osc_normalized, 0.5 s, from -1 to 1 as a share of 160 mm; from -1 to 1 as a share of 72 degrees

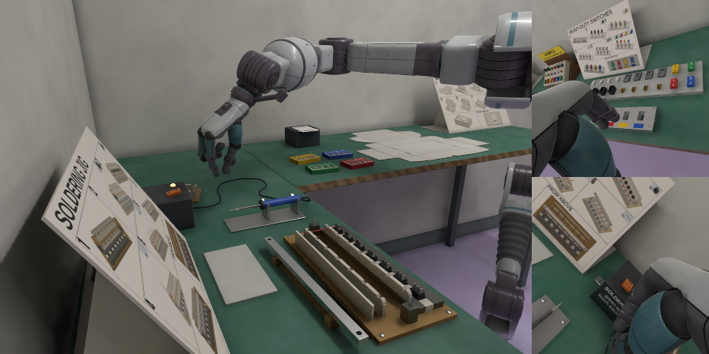R 580 -765 917, -5 -11 -99, 91 -41 0, 0, tips 21 45 153, 24 71 155, 9 54 93. L 718 -22 1033, 0 0 -100, -100 0 0, 119, tips 22 14 152, 30 -130 154, 6 -130 154. Camera 1232 -228 1174, -80 -50 -32, -52 85 -3

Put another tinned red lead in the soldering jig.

[-0.122, -0.713, -0.003, 0.003, -0.131, -0.367, 1.00, 0.000, 0.000, 0.000, 0.000, 0.000, 0.000, 0.000, 0.000, 0.000, 0.000, 0.000, 0.000, 0.000, 0.000, 0.000, -1.00, 0.000, 0.000, 0.000, 0.000, 0.000, 0.000, 0.000, 0.000, 0.000]
